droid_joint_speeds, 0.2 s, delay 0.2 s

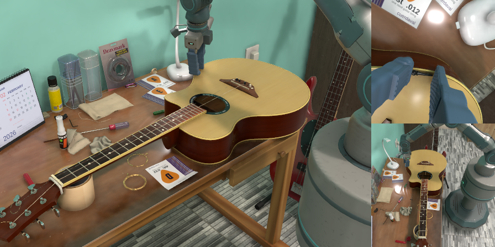R joints 3 51 81 -12 43 157, 700 -66 100, 8 -14 -99, 47 -87 17, 28. Torso joints 27. Camera -293 861 786, 62 -55 -56, -66 -76 1

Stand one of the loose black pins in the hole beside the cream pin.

[0.00, 0.00, 0.00, 0.00, 0.00, 0.00, 0.63, 0.000]
